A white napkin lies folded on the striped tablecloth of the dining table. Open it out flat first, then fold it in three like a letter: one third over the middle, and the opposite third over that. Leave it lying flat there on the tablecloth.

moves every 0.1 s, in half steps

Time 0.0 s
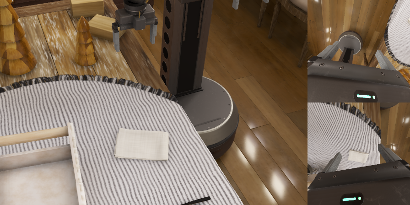C543 R492696525500600500592500540110e458608575 L587675559500600500409500460110e623598616

hold
hold
R495498498
R488496497497500499500
R480496494496498495500
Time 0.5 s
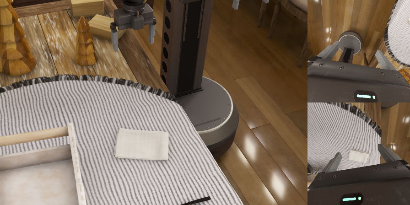C543 R491695524500600499592500540110e457608576 L587675559500600500408500460110e623598616

R470496492495496494500
R462496489495496494500
R453496489493496494500
R446496488492496493500e459516530
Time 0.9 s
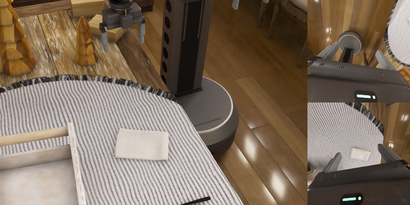C543 R482695522505600495590497543110e451611580 L587675559500600500408500460110e623598616

R441500488489494492500e454522535
R436506490489492490500e448530535
R434514491489490490500
R431520490488488488500
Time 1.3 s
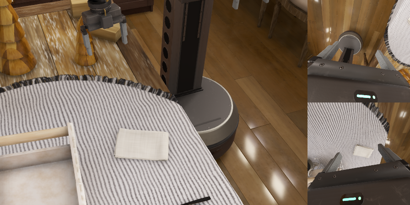C543 R469696520514598488587494549110e440617587 L587675559500600500408500460110e624598616

R434530491488486488500
R438538494488484488500
R445550495488482488500e453572522
R456558492486478489500e457582516
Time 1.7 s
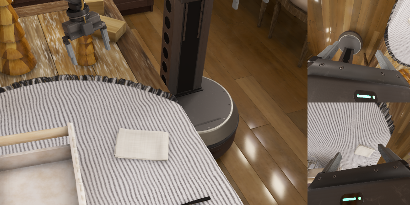C543 R457705519524595481580491560110e430630593 L587675559500600500408500460110e624598615

R466570489487474491500e463588506
R480576485487470491500e472588498
R495580485485466492500e481590489
R512582479484462494500e489592481
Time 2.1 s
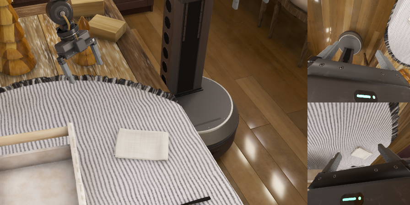C543 R453719517534592479567493574110e424648593 L587675559500600500408500460110e624598616

R527582474483458497500e499590470
R542580467483454497500e510584456
R555574463481450498500
R566566458478448501500
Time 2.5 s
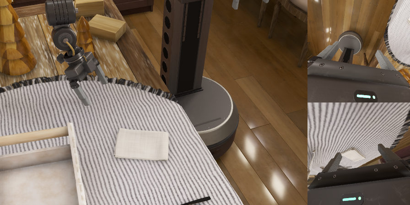C543 R463737509544588481535503594110e425665585 L587675559500600500409500460110e623598616

R574554454477446507500e537558438
R582542448475444507500e545540432
R585526445474442510500e553520429
R582516444473440513500e558510426
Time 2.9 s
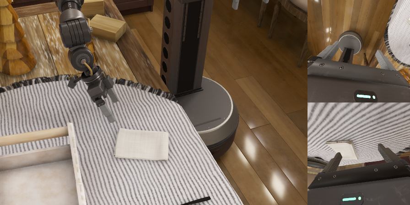C543 R479745498546587484495521598110e434674572 L587675559500600500408500460110e623599616

R577504444471440518500e561498432
R571496444470440521500e562488435
R562488449472440524500e564478439
R549486453474440525500e565472445 L501500502
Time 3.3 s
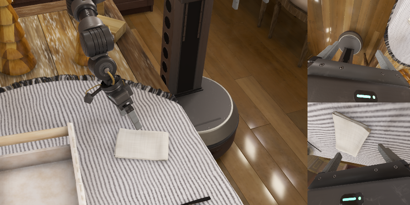C543 R492744487539591485452534581110e447673558 L587675559500600500408500460110e623598616

R531486459476440529500e560462450
R514488465480442532500e557456458
R500488471483446534500e552460465
R487488477487450533500e547464473
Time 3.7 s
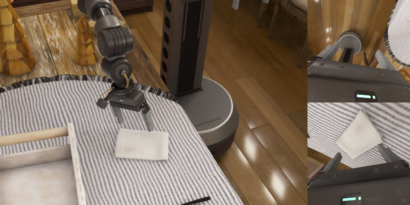C543 R495741480524596486418528550110e459665548 L587675559500600500408500460110e623599616

R478486482490456531500e541466479
R473486484493460528500e538466482
R474484486495466527500
R474484488496470524500
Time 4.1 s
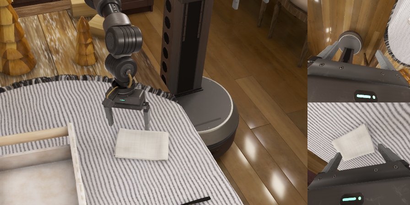C543 R489738477509599486404512524110e466658545 L587675559500600500408500460110e623598616

R477482489497474521500
R477482489497480517500
R481484491499486512500
R486488493500490509500e511482499
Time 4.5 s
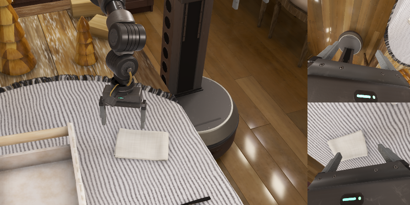C543 R485735475501599485401502511110e470655543 L587675559500600500408500460110e623598616

R492494497499494507500
hold
hold
hold
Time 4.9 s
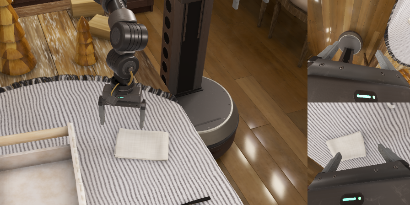C543 R484734475498599485400500509110e471653543 L587675559500600500408500460110e623599616

R500516500499498498460
R500534500499498498460
R500558500497498499460
R502572499496498500460
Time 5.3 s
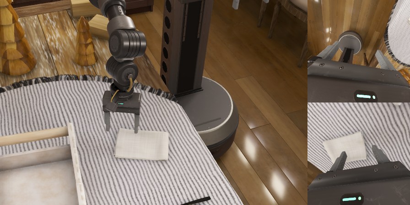C543 R484741474499599484400501508077e470656543 L587675559500600500408500460110e623599616

R500582500498498501465
R500580500498498501500
R502570499
R502554499
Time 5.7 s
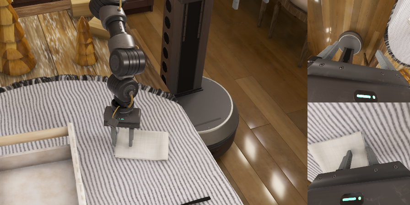C543 R484758474499598483400500506042e471665542 L587675559500600500408500460110e623599616

R502536499
R499530503
hold
hold
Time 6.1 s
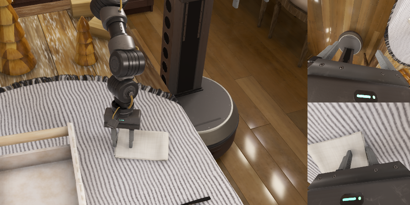C543 R484759474499598481400501507042e471667542 L587674560500600500408500460110e623599616

hold
hold
R498518501
R498506501
R500504500
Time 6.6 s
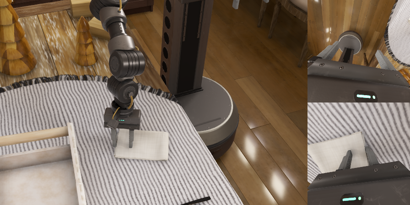C543 R484758474499598482400500506042e471667542 L587675560500600500409500460110e623599616

hold
R501504502
hold
hold
R496506502500500500490
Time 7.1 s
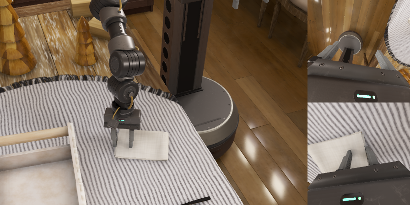C543 R484758474499598482400500506042e471667542 L587675559500600500408500460110e623599616

R492506502500500500490
R490504502500500500490
R487504501
R487504501
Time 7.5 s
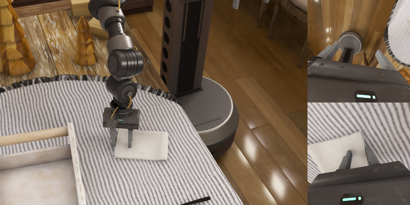C543 R483758474500598482400501506042e470667542 L587675559500600500409500460110e623599616

R486506502
R486504502501500502490
R486504502503500501490
R486504502503502501490
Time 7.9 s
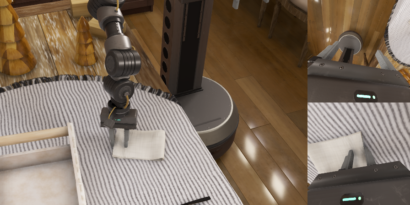C543 R481758474500598482400501506032e469667543 L587675559500600500408500460110e623599616

R487506501
R489504501499500503490
R492504502499500503490
R496506502501500502493
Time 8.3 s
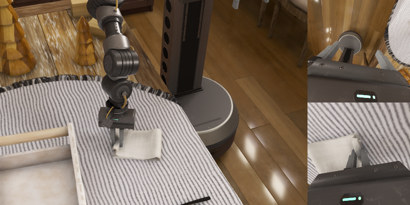C543 R480758474500598482400501507014e469667543 L587675559500600500408500460110e623599616

R496506502501500502493
hold
hold
hold
R500494500
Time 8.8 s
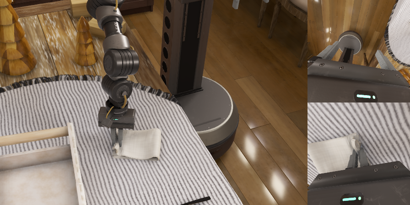C543 R480758475499598482400500507008e468667543 L587675559500600500408500460110e623599616

R504480500
R511460499
R520446500502500504500
R527440501501500511500
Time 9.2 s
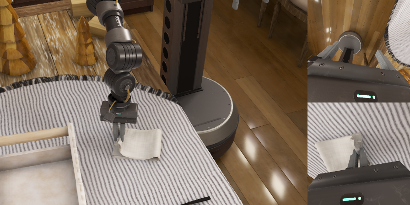C543 R482750474498598483400499507007e469663543 L587675559500600500408500460110e623599616

R531444501501500515500
R526458499501500515500
R519474498501500513500
R511488499
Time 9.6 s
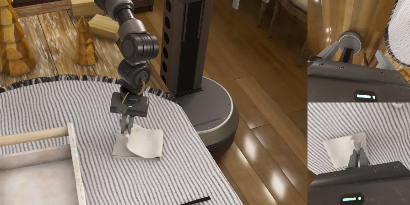C543 R487743474489598483401490506007e475658541 L587675559500600500409500460110e623599616

hold
hold
R500500500
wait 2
R513488500498500505500
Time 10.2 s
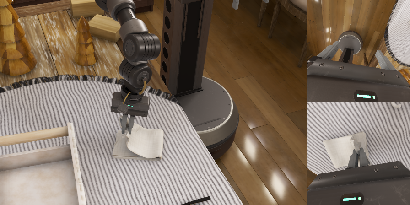C543 R487742474488598483401489507007e476657540 L587675559500600500408500460110e623599616

R529474500495500509500
R549458497491500513500e532468494
R563452497490502516500
R576450497486502518500
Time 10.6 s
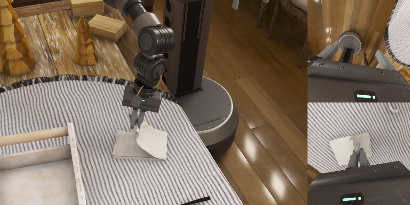C543 R496735473480595478402481508007e482652539 L587675559500600500409500460110e623598616

R579458498487502519500
R582468497487500519500
R585480498487500519500
R588492499487502519500
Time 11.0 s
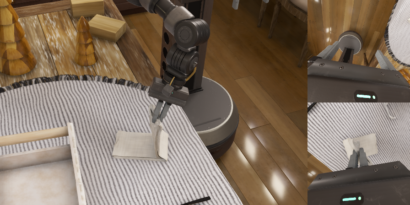C543 R513728472467590470405469511007e498648536 L587675559500600500408500460110e623598616

R589498500487502519500
R589502500487502519500e621502503
R588506499487500519500e626510509
R583518498485500520500e626532514
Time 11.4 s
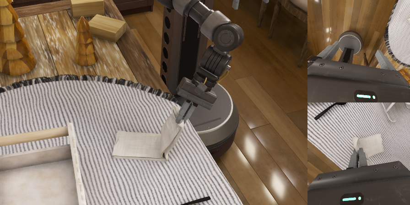C543 R530729472455581462411458515005e522650536 L587675559500600500409500460110e623598616

R577536499485500520500e619556519
R571552500486502518500
R564558499491502513500
R555568500494500510500
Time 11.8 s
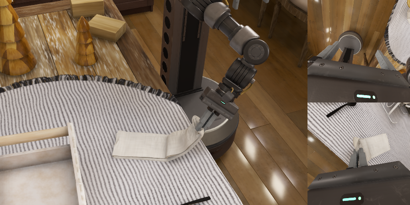C543 R544736472446572457416449520005e545664541 L587675559500600500408500460110e623598616

R547570500
R534560502497498504500
R522542501e551582542
R511520499498500501500e530550530
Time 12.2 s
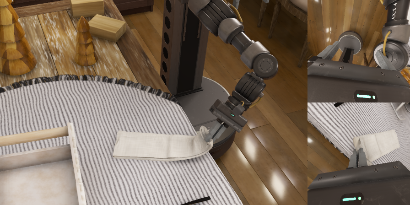C543 R552749472443569455418446520005e559682549 L587675559500600500408500460110e623598616

Re513522514
Re501500502
Re498500501
Re498500501
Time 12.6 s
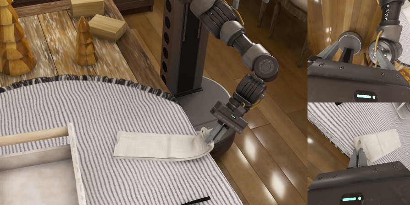C543 R553751472443569455418446521005e561685551 L587675559500600500409500460110e623598616

hold
hold
hold
R498504501500500500509e505512506
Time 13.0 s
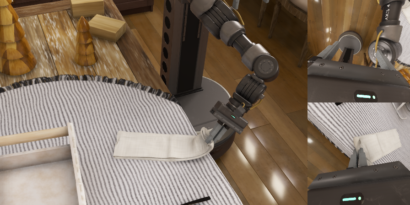C543 R553751472443569455418446521005e561685551 L587675559500600500409500460110e623598616

R502506499499500498520e510522513
R504510500e504510505
R509508500500500496517e492490493
R512508501499498494500e490486487
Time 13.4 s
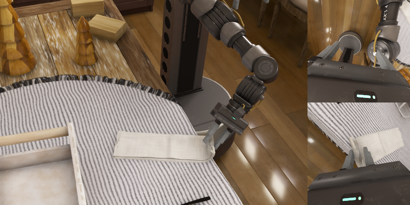C543 R554752472444570455417448521028e562686551 L587675559500600500408500460110e623598616

R520508500500498491500e493488494
R520510500500498491500e493490494
R524508500502496490500e489488490
R517502499500498491500e489490490
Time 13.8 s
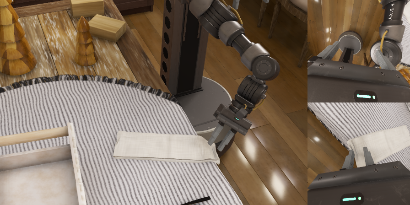C543 R558754471450573454414453519028e560684550 L587675559500600500408500460110e623598616

hold
R500500500
hold
hold
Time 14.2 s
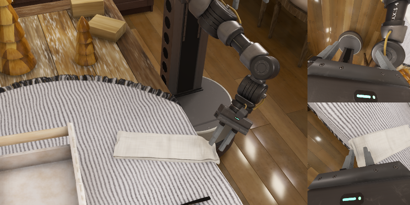C543 R559754471452574453413455519028e559684549 L587675559500600500408500460110e624598615

hold
hold
hold
hold
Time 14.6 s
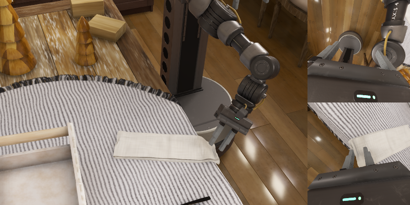C543 R559754471452574453413455519028e559684549 L587675559500600500408500460110e624598615

R504476500503500496513
R503454501506500493500
R485440501508500485500
R465440505513498481500
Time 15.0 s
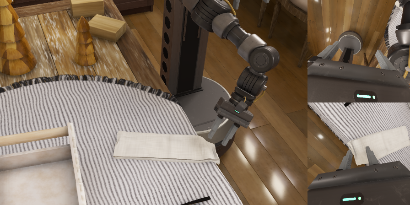C543 R558746471457579456410460517041e552674544 L587675559500600500409500460110e624598616

R443442507515498475500e361406444
R418454514517498474500e347408457
R394470519518498476500e332426471
R385482523518498476500e329452485
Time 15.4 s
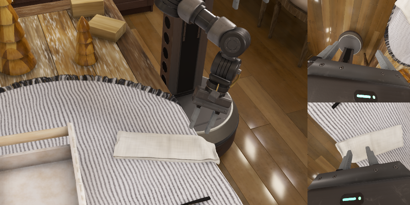C543 R544738474470588463405472512041e522656535 L587675559500600500408500460110e624598615

R380492521518498476500
R381498520516498477500
R381502519515498480500
R385504519515498480500
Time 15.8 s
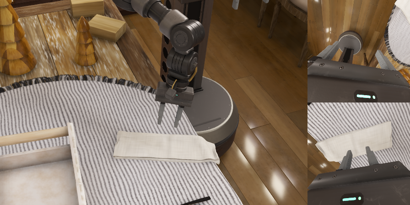C543 R517737479486596474401488508041e489653537 L587675559500600500408500460110e624598616

R385506519514500482500
R383508520512500483500
R393510517509498487500
R417508512506498490500
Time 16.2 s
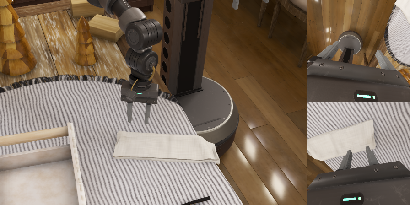C543 R496738482496598481400498507041e467655545 L587675559500600500409500460110e624599616

R451506508504500494500
R480502505
hold
R500500500
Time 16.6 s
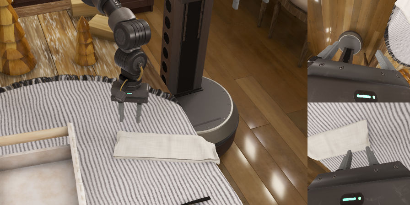C543 R490739483499598482400501507041e462656547 L587675559500600500409500460110e623598616

hold
hold
hold
R499516503500498500503
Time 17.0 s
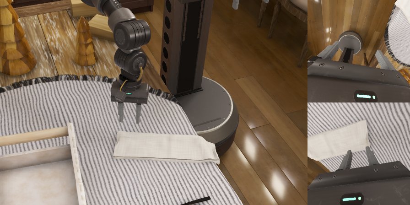C543 R490739483499598482400500507041e462656547 L587675559500600500408500460110e623598616

R497536504
R493562503500498500500
R492576502500498500500e503528496
R495574503
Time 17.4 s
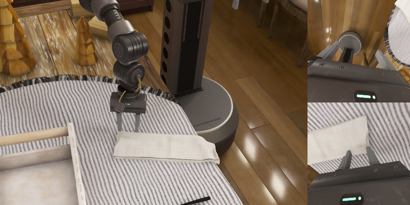C543 R489750484499598482400500505044e462661547 L587675559500600500408500460110e623599616

R501558502
R503536501
R500522500
R500510500
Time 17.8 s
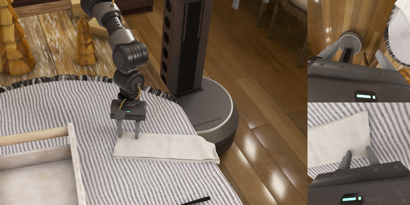C543 R488759484499598482400500505044e463665546 L587675559500600500408500460110e623599616

hold
hold
R500508500
R500506500502500499490
hold
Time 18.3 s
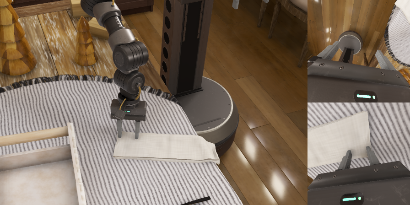C543 R489759484499598482400500505044e463665546 L587675559500600500408500460110e623599616

R500504500500500500490
R500504500499498498490
R500506500499500498490
R500504500502500499492
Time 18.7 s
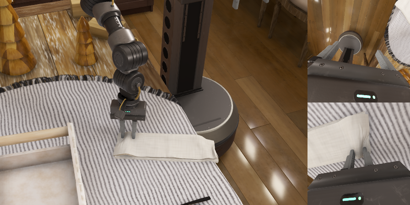C543 R488759484499598482400500505024e463665546 L587675559500600500409500460110e623599616

R501504502502500499490
R502506499500500500491
R500506500500500500493
R500504500500500500494
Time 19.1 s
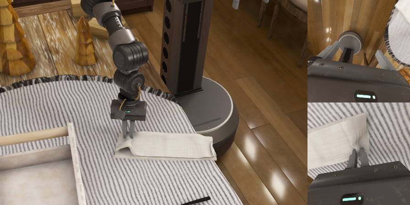C543 R489759484499598482400500505011e463665546 L587675559500600500409500460110e623599616

R500504500500500500495
hold
R500506500
R500504500502500499495
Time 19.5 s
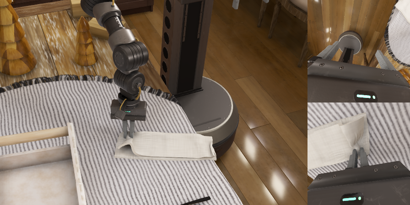C543 R489759484499598482400500505009e463665546 L587675559500600500408500460110e623599616

hold
hold
hold
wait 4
R488498508
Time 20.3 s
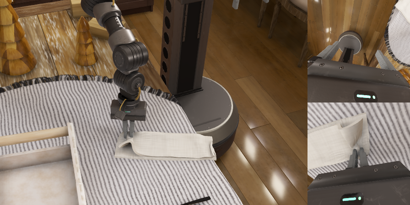C543 R489759484499599483400500505008e464665546 L587675559500600500408500460110e623599616

R474492519
R455492532500502500500
R443496542499504498500
R435498546500508500500
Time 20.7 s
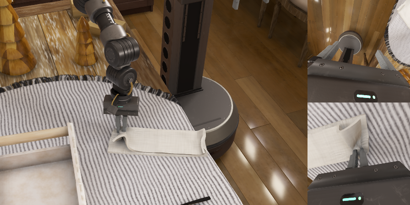C543 R481758490499598483400500506008e455665551 L587675559500600500408500460110e623599616

R434500547500510500500
R435500546500510500500
R434500549500510500500
R434500549500508500500
